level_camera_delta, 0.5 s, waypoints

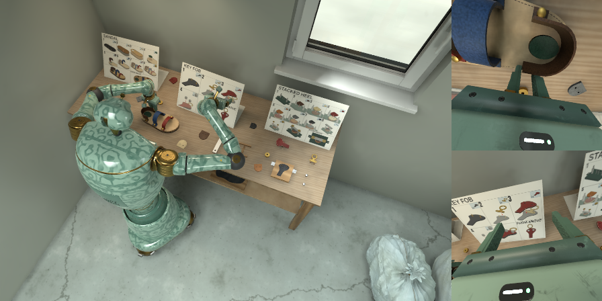R -34 1260 1020, 32 58 75, 92 -1 -38, 99. L -482 1546 1165, -1 100 -1, -88 0 47, 22. Base. Camera 1589, -1 88 48, 100 1 0

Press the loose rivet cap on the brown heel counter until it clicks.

R500500500 L499503500500500500478 B500500500
